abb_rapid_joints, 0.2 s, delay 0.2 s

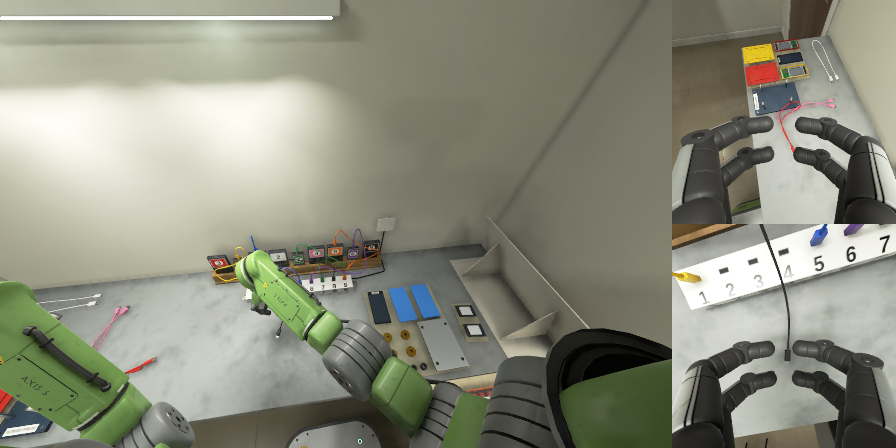R joints -41 9 64 21 141 110 -70, 478 134 95, 7 -1 -100, -25 -97 -1, 17, tips 19 -16 131, 18 16 131, -18 16 131, -18 -16 131. L joints 46 -10 58 95 32 -136 159, 355 592 327, 16 62 -77, 97 -26 0, 21, tips 18 18 131, 18 -18 130, -18 -18 131, -18 18 131. Torso joints 811. Base. Camera 114 -10 812, 71 -11 -69, -15 -99 0
T_ROB_R: MoveAbsJ [-41.1,8.6,63.8,21.0,141.4,110.3,-70.1], vmax, fine, tool0;
T_ROB_R: g_MoveTo 16.6;
T_ROB_R: Set_thumb [18.5,-16.2,130.6];
T_ROB_R: Set_index [18.4,16.4,130.6];
T_ROB_R: Set_middle [-18.4,15.9,130.6];
T_ROB_R: Set_ring [-18.4,-16.1,130.6];
T_ROB_L: MoveAbsJ [45.6,-9.7,58.2,95.2,31.7,-136.0,158.8], vmax, fine, tool0;
T_ROB_L: g_MoveTo 20.6;
T_ROB_L: Set_thumb [18.5,18.2,130.5];
T_ROB_L: Set_index [18.4,-18.4,130.4];
T_ROB_L: Set_middle [-18.4,-18.0,130.6];
T_ROB_L: Set_ring [-18.4,18.4,130.6];
Set_torso [810.7];
Set_base [0.0,0.0,0.0];

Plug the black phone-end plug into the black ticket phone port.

T_ROB_R: MoveAbsJ [-40.3,11.8,58.1,19.6,145.2,108.0,-70.7], vmax, fine, tool0;
T_ROB_R: Set_thumb [18.5,-16.2,131.2];
T_ROB_R: Set_index [18.4,16.6,130.8];
T_ROB_R: Set_middle [-18.4,16.1,130.7];
T_ROB_R: Set_ring [-18.4,-16.3,130.7];
T_ROB_L: MoveAbsJ [45.6,-9.8,58.2,95.3,31.7,-136.0,158.7], vmax, fine, tool0;
T_ROB_L: g_MoveTo 20.4;
T_ROB_L: Set_thumb [18.5,19.0,131.1];
T_ROB_L: Set_index [18.4,-18.2,130.3];
T_ROB_L: Set_middle [-18.4,-17.8,130.5];
T_ROB_L: Set_ring [-18.4,18.2,130.4];
Set_base [0.1,-0.1,0.0];
